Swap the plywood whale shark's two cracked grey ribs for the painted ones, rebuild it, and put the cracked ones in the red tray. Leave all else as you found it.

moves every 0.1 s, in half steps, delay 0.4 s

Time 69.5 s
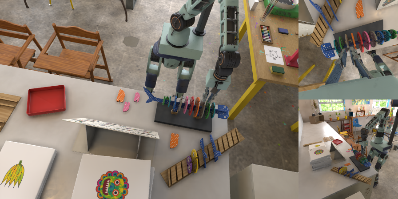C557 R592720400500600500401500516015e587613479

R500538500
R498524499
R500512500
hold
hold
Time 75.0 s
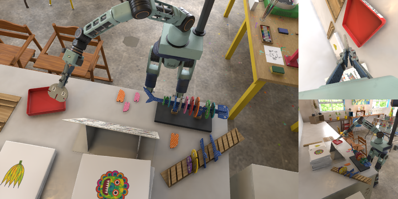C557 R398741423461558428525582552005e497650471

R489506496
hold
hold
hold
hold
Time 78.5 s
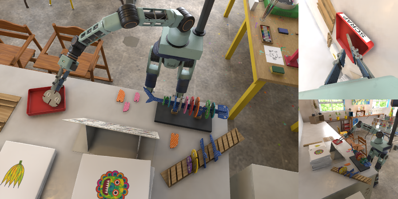C557 R390756430458556429529583548024e488664474

R606450506511476509500e560426494
R610460499514470512491e561434493
R614464492516464516500
R613466489518460517500
R613468485519458515500
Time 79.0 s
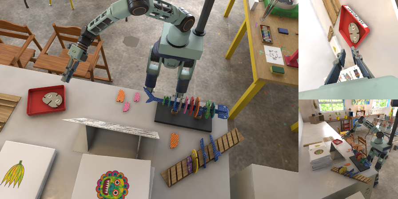C557 R408741435461557428521582553024e498645475

R613468482520458518500
R613470478520456518500
R613472473520456518500
R613474469520456518500
R612474466520458518500
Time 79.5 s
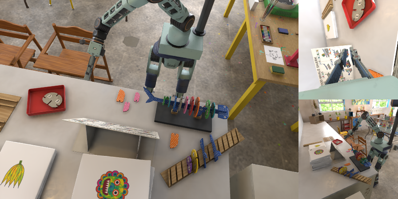C557 R439731432477564427488573567015e516627475

R609476464520458518500e576464528
R612478459520456518500
R609480455520458518500
R605480455519458520500
R607480452519458520500
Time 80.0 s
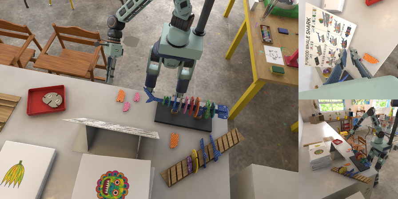C557 R473723423494575435446552566015e541611482

R607482447520458518500
R606486444520458518500
R604490443520458518500
R602492440517460519500
R600496439517462519500
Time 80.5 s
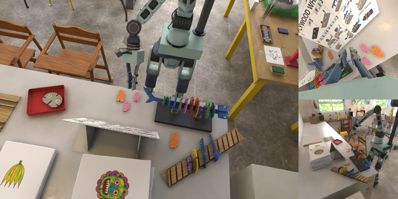C557 R500718411502585448418531548015e553606490

R598500438516462516500e545516452
R597504432514466512500
R594508429512474511500
R591512427509482509500
R590516424504488505500
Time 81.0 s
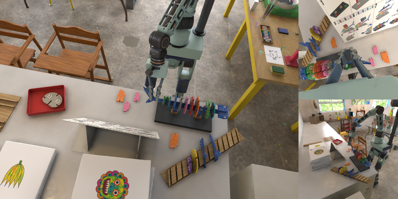C557 R527716394502594466402508516015e563607486

R585518421
R582522417498498499500
R579528415
R575532414
R569538412
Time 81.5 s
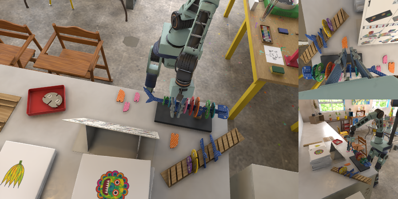C557 R552719373500597475400500497015e575615469

R563544414
R555554425
R540562444e516570454
R522556464e513554468
R510542482
